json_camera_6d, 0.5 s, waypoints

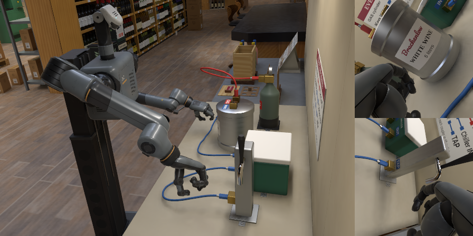R 54 232 1000, 21 98 3, 89 -20 42, 18, tips 17 23 107, 26 70 109, 6 44 75, -13 40 66. L 174 9 1819, 53 70 48, -77 16 61, 17, tips 17 -23 107, 26 -70 109, 6 -44 75, -13 -40 66. Base. Camera 872, -9 -90 -42
{"right": {"position": [0.054, 0.232, 1.000], "rotation": [-0.414, 0.062, 0.908, 0.886, -0.203, 0.418], "gripper": 0.018, "thumb": [0.017, 0.023, 0.107], "index": [0.026, 0.070, 0.109], "middle": [0.006, 0.044, 0.075], "ring": [-0.013, 0.040, 0.066]}, "left": {"position": [0.174, 0.009, 1.819], "rotation": [-0.354, 0.694, -0.627, -0.772, 0.161, 0.615], "gripper": 0.017, "thumb": [0.017, -0.023, 0.107], "index": [0.026, -0.070, 0.109], "middle": [0.006, -0.044, 0.075], "ring": [-0.013, -0.040, 0.066]}, "base": [0.000, 0.000, 0.000]}

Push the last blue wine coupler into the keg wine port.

{"right": {"position": [0.054, 0.232, 1.000], "rotation": [-0.414, 0.062, 0.908, 0.886, -0.202, 0.418], "gripper": 0.018, "thumb": [0.017, 0.023, 0.108], "index": [0.026, 0.071, 0.109], "middle": [0.006, 0.044, 0.074], "ring": [-0.013, 0.041, 0.066]}, "left": {"position": [0.242, -0.054, 1.973], "rotation": [-0.180, 0.696, -0.695, -0.933, 0.103, 0.345], "gripper": 0.017, "thumb": [0.017, -0.022, 0.107], "index": [0.026, -0.070, 0.109], "middle": [0.006, -0.044, 0.074], "ring": [-0.013, -0.041, 0.066]}, "base": [0.000, 0.000, 0.000]}
